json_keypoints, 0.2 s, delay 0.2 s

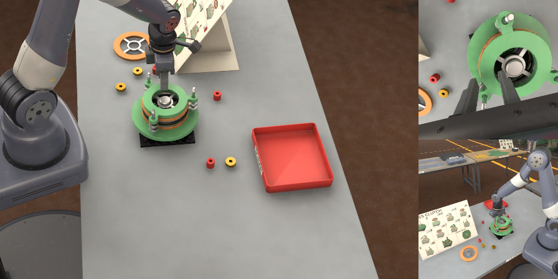R 434 76 929, 0 -1 -100, -30 -95 0, 35. Base. Camera -95 -1137 2277, 31 56 -77, 90 -44 5
{"arm": {"points": [433.8, 76.2, 1049.4, 442.6, 101.6, 929.2, 425.9, 49.5, 929.5]}, "base": [0.0, 0.0, 0.000]}

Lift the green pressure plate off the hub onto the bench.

{"arm": {"points": [433.9, 75.7, 1029.6, 442.9, 101.2, 909.5, 426.3, 49.1, 909.6]}, "base": [-0.2, 0.1, 0.000]}
